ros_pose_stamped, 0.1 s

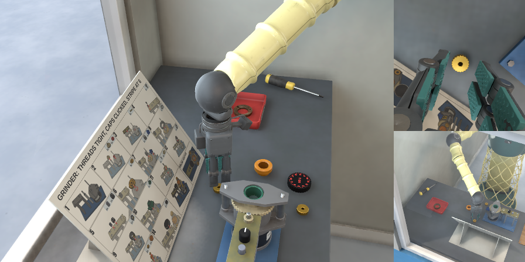R 902 -114 65, 0 0 -100, -24 97 0, 37. Base. Camera 844 585 760, 11 -77 -63, -99 -10 -5
pose: {position: {x: 0.9022, y: -0.1139, z: 0.0650}, orientation: {x: -0.121, y: 0.993, z: 0.002, w: 0.001}}
gripper: {position: 0.0367}
base: {forward: 0.0000, left: 0.0000, turn_left: 0.000}

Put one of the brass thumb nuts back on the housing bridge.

pose: {position: {x: 0.9010, y: -0.1126, z: 0.0447}, orientation: {x: -0.121, y: 0.993, z: -0.002, w: 0.001}}
